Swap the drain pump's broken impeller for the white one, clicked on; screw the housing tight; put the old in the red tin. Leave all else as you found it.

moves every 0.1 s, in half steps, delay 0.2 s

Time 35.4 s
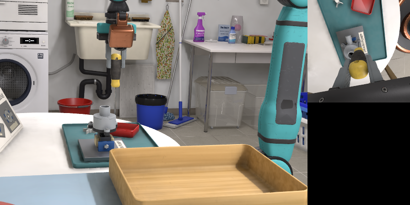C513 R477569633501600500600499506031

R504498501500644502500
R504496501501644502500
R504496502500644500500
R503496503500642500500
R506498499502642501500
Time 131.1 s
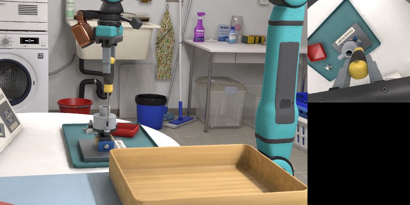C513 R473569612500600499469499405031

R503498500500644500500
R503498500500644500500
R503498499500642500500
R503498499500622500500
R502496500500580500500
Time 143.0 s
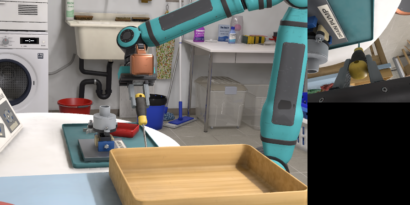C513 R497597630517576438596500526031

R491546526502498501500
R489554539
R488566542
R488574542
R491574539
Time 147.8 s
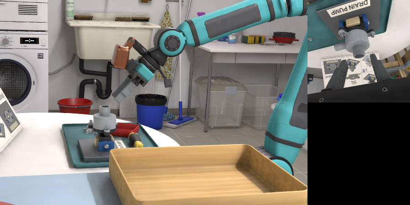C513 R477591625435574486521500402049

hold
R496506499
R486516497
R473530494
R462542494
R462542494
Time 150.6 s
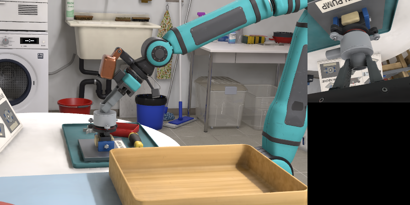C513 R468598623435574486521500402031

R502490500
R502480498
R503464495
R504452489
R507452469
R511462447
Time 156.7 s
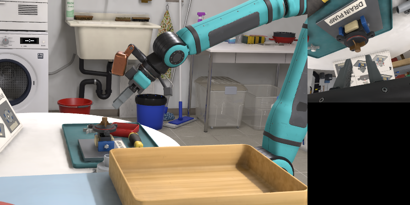C513 R477596623433574500500500400030

hold
R494506502
R486516502
R472530502502500498500
R462540500
R460542500
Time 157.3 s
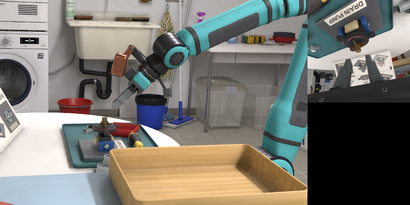C513 R476597623433574500499500400030

R466540500
R476528502
R486518502
hold
R498502500
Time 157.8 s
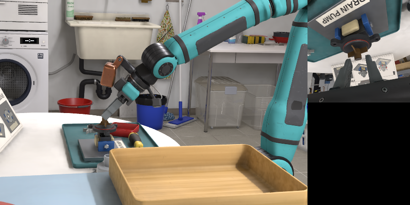C513 R469605623434575501500500400030

hold
hold
R500498500500500500470
hold
hold
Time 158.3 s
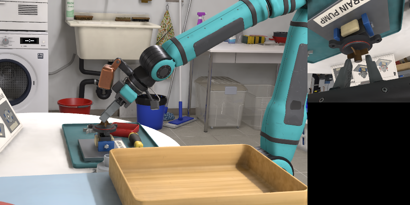C513 R468606623433575501500500400028

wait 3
R502494500
R502490502
R502480502
R502468506500502500500
R506462522500506500500
R510458546500512500500
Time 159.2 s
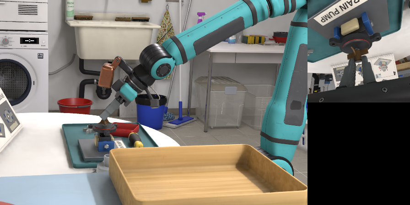C513 R468604623433575501499500400014

R517470576500518500500
R521486599500524502500
R524506613500524500500
R526520616502524500500
R529532617502524500500
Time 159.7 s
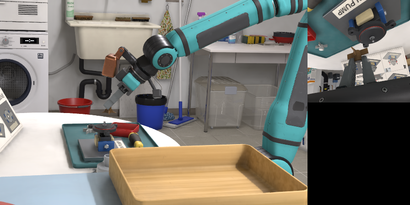C513 R471599636434575507489500401014

R529538619502524500500
R527546619502524500500
R526552615502524500500
R525558605502522500500
R523560591502522501500
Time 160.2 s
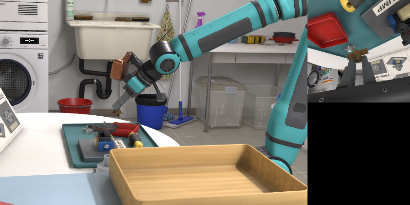C513 R476607662436575518472500404014

R518554568501518502500
R512544547500514500500
R508526525
R505514511
hold
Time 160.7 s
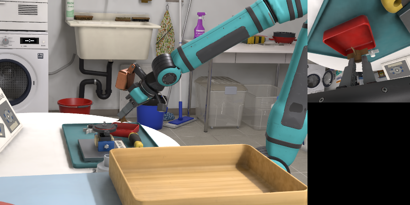C513 R479617675438574526461500408014

R503500501
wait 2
R502504499
R502510499
R502522499
R502530499
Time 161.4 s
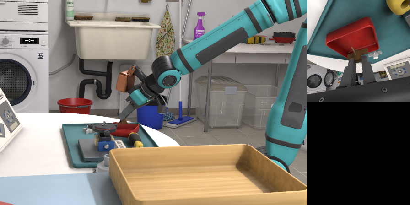C513 R479619675439575526461500408014

R502534499
R502530499
R502522499
R503514501
hold
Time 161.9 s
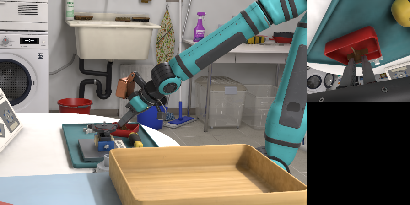C513 R479624675439575526461500408014

hold
hold
R502498499500500500515
hold
hold
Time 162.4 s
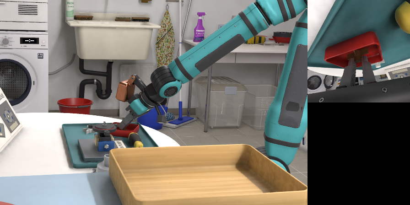C513 R479626675439575526461500408014

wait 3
R507490497
R513480495
R516460487501500502500
R509448481501498502500
R475444478502496504500
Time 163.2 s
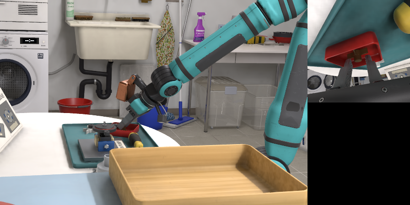C513 R480625675439575526461500408029

R438452481502496504500
R403472486502494504500
R390488491502494504500
R406500497
R434504500
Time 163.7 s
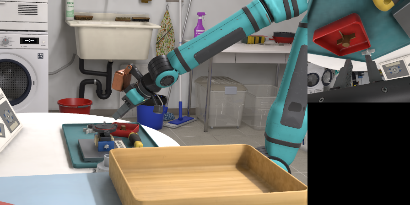C513 R471616671437573525463500407029

R464504501
hold
hold
hold
hold
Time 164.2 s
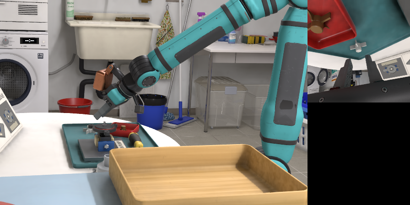C513 R460617671436572525464500407029

R495504504
R488514507
R474528510
R464540514
R463542514
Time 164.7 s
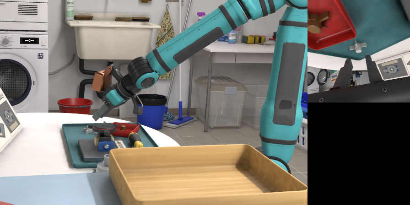C513 R458619672436572525465500407029

R466538513
R476526509
R485514506
R493506503
hold
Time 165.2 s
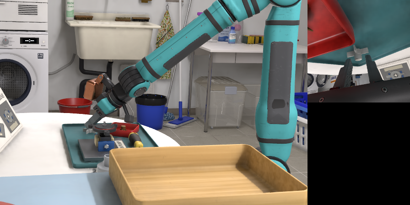C513 R451627674436573525465500407029

hold
hold
R502496499499500503471
hold
hold
R503498501500500500500
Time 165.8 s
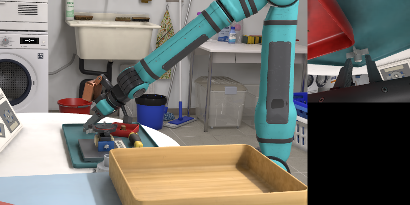C513 R451627674435572525465500407019

hold
hold
hold
R501490497
R502478495500498500500
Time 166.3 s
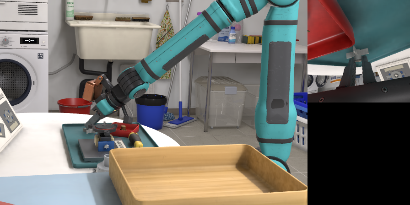C513 R451627674435572524465500406014

R506456483500494500500
R511438468500490500500
R520424444500486500500
R528420422500484500500
R535424408500482500500
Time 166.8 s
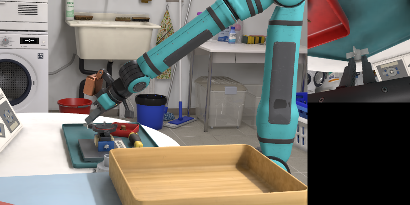C513 R452620671434572522468500405014

R537430401500480500500
R537438396500480500500
R539442391498480500500
R539448389498480500500
R540452390498480500500
